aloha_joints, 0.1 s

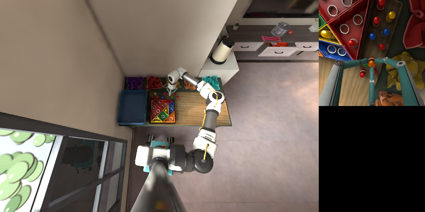R joints 89 23 -101 69 -89 77 -125, 623 -51 815, 1 0 -100, 99 -15 1, 21, tips 0 -17 199, 14 8 199, -14 8 199. Torso joints 331. Base. Camera 79 1 1830, 36 4 -93, 11 -99 0
[1.555, 0.399, -1.764, 1.199, -1.559, 1.338, -2.186, 0.12, 0.000, -0.017, 0.199, 0.014, 0.008, 0.199, -0.014, 0.008, 0.199, 0.331, 0.000, 0.000, 0.000]

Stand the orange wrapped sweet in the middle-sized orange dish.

[1.574, 0.511, -1.781, 1.478, -1.594, 1.336, -2.019, 0.03, 0.000, -0.010, 0.196, 0.004, 0.003, 0.196, -0.005, 0.003, 0.196, 0.331, 0.000, 0.000, 0.000]
